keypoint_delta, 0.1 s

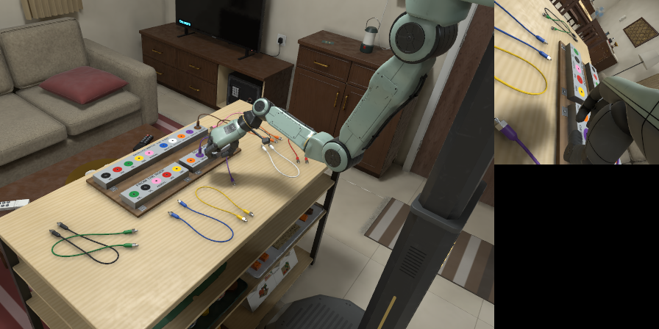R -35 853 1234, -22 94 25, -90 -10 -42, 7, tips 22 38 128, 24 75 130, 8 52 90, -13 48 80. Base. Camera 931, 5 58 81, 100 -9 0

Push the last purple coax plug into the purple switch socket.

R501502514517510467516510469t500500500i500500500m500500499r500500500 B500500500
